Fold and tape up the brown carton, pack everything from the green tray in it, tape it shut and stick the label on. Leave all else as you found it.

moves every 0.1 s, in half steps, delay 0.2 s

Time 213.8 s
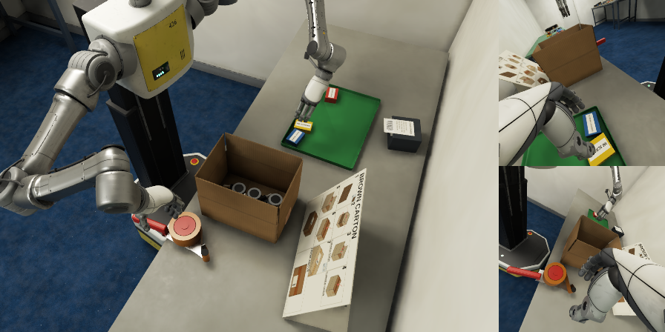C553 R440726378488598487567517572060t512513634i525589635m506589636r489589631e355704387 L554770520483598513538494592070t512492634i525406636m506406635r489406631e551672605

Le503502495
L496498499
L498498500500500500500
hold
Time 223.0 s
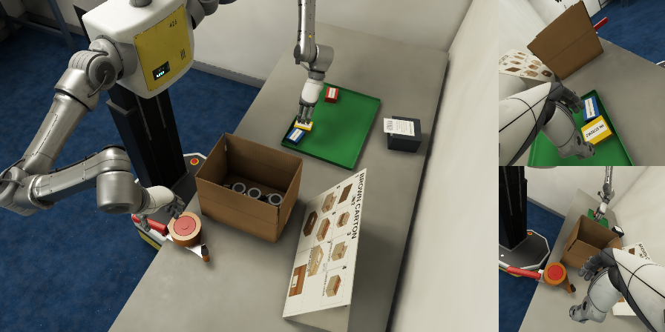C553 R441726378488598487567518572060t512513634i525589635m506589636r489589631e355704387 L557778525501600506534493594069t512492634i525407636m507407636r489405631e549671611

hold
L498532498505500497500
L497562496509498496500
L496564499507500496500
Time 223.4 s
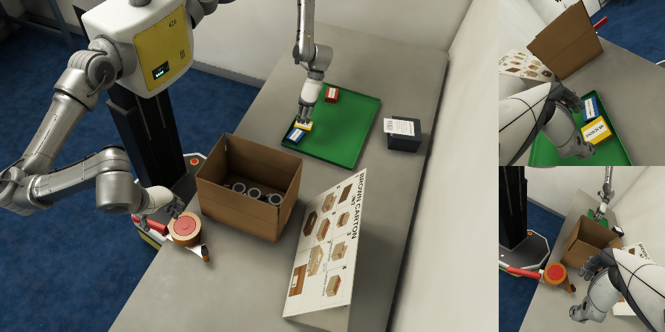C553 R440726378488598487567517572060t512513634i525589635m506589636r489589631e355704387 L556778525502600506534493594069t512492634i525407636m507407636r489405631e549671611

L498552500
L498542500
L497538507
L498538509i500496501m500496501
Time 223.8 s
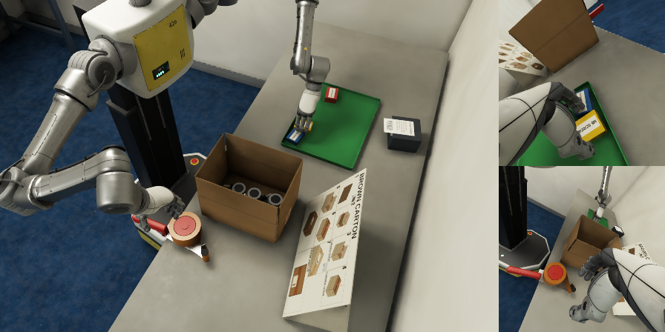C553 R441726378488598487567517572060t512513634i525589635m506589636r489589631e355704387 L556790524504599511533488594068t512492634i525408635m507408635r489405631e551679605

Lm500494501
Li501492501m500492501
Li501490501m500491501
L503534514t500498500i501499501m500499501r500502500
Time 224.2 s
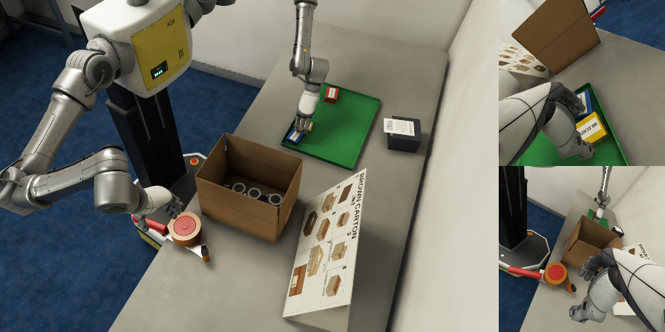C553 R440726378488599487567517572060t512513634i525589635m506589636r489589631e356704387 L556791523504600507533492594064t512492634i524413634m506412634r489405631e551680605

L503534514512500498500t501495500i501504501m500504501r500506500
Lt501491500i501505501m500508501r500509500
Lt502490500i501504501m500509501r500510500
Lt502489500i500503501m500503501r500510500
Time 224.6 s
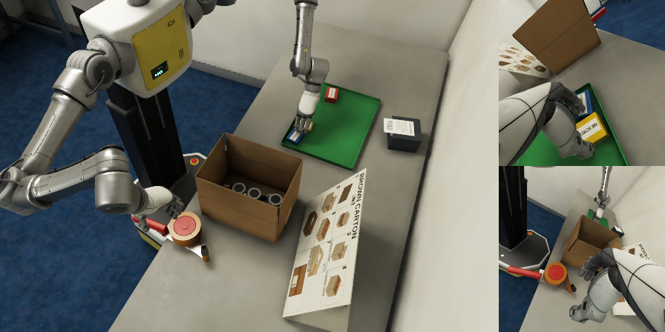C553 R440726378488598487567517572060t512513634i525589635m506589636r489589631e356704387 L556791523503600506533493594060t512490634i524414634m506413634r489408631e551680605

Lt501496500i500503501m500503501r500505500
Lt500497500i500502502m500503501r500504500
Lt500498500
hold
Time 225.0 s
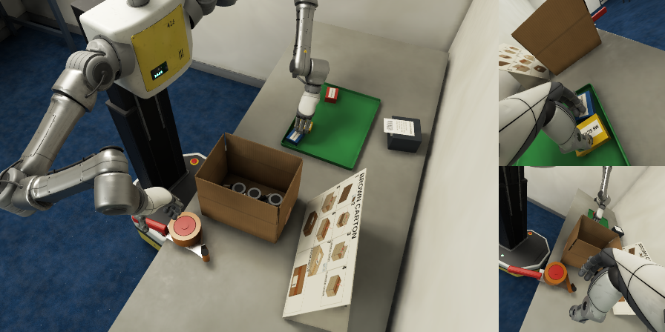C553 R440726378488599487567517572060t512513634i525589635m506589636r489589631e355704387 L555791522503600507533493594045t514478634i525418634m507417634r489420631e552680605

Lm500504501
Li500499501
Lt500496500i500501501m500500501
Lt501492499i500504501m500501500
Lt501488497i500507500m500503499
